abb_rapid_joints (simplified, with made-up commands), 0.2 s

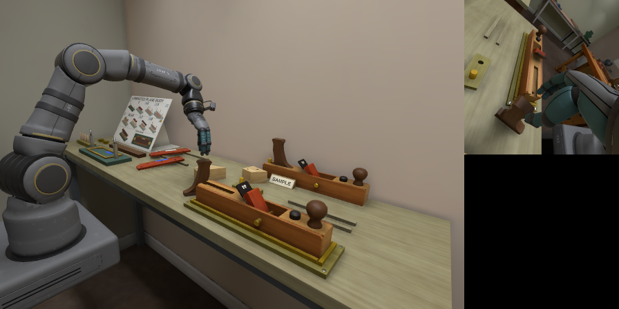R joints -18 22 -22 83 -26 92 116, 458 -88 145, 0 -1 -100, -45 -89 1, 40, tips 13 13 105, 18 65 105, 3 66 105. Torso joints 500. Base. Camera -36 -632 335, 73 63 -27, 66 -75 3
MoveAbsJ [-18.3,22.1,-21.7,83.0,-25.8,92.3,116.3], v10, fine, tool0;
g_MoveTo 39.9;
Set_thumb [12.7,13.0,104.6];
Set_index [18.0,65.4,105.1];
Set_middle [3.2,65.6,105.3];
Set_torso [500.4];
Set_base [0.0,0.0,0.0];

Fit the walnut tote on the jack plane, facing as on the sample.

MoveAbsJ [-18.0,24.4,-21.4,88.0,-24.6,86.0,119.6], v200, fine, tool0;
g_MoveTo 39.8;
Set_thumb [12.8,13.5,104.5];
Set_index [17.7,64.8,105.4];
Set_middle [3.2,65.9,104.8];
Set_base [0.0,-0.1,0.0];
